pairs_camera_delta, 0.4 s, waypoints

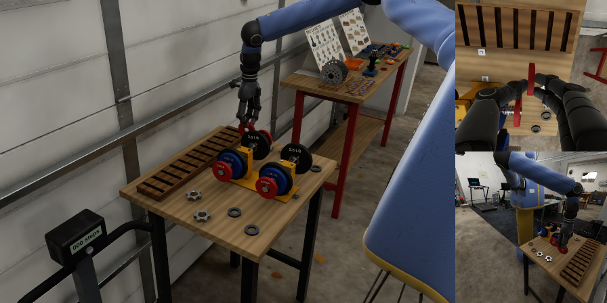R 80 -121 1573, -2 86 52, 56 -42 71, 6, tips 0 -15 176, 15 14 178, -15 13 178. Base. Camera 831, 1 -86 -50

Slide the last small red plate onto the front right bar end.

position x=+130 y=+21 z=-55 rotation rx=-0.6 ry=+0.3 rz=-0.4 grip=-6 thumb thumb_x=+0 thumb_y=+19 thumb_z=-10 index index_x=+0 index_y=-15 index_z=-6 middle middle_x=+0 middle_y=-17 middle_z=-7 | base forward=+0 left=+0 turn_left=+0.0
